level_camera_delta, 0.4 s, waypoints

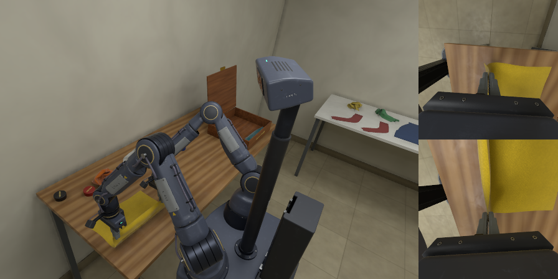R -128 926 849, 10 99 -7, -80 12 58, 3. L -280 925 640, 9 99 -7, -80 12 58, 3. Base. Camera 1006, 6 55 83, 99 -11 0

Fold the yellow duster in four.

R468495524493500490501 L468495523493500490501 B500500500
